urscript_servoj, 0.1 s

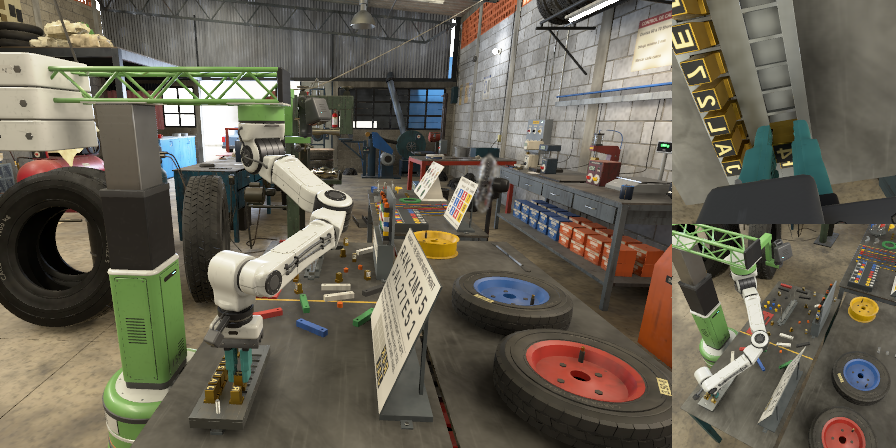R joints 42 72 94 73 -74 -81 153, 393 -540 82, 0 0 -100, 100 1 0, 17. Torso joints 503. Base. Camera 624 -1247 588, -5 97 -25, 100 5 1
servoj([0.7408, 1.2547, 1.6356, 1.2689, -1.2839, -1.4216, 2.6620])
rq_move(208)
set_torso([0.503])
set_base([0.000, 0.000, 0.0000])

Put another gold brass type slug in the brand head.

servoj([0.7432, 1.2404, 1.6402, 1.2564, -1.2718, -1.4086, 2.6690])
rq_move(254)
